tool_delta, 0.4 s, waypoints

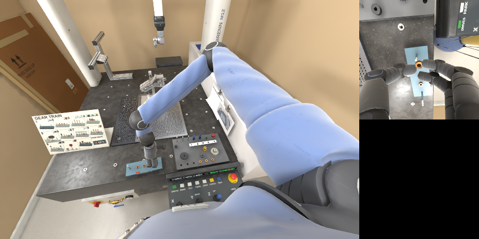R -161 772 339, 0 100 0, 3 0 -100, 6, tips 0 -17 159, 15 15 161, -15 8 159. Base. Camera 876, 0 75 66, 100 0 0

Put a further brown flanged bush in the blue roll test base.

R463502516501499479494t500504498i500496499m500501500 B500500500
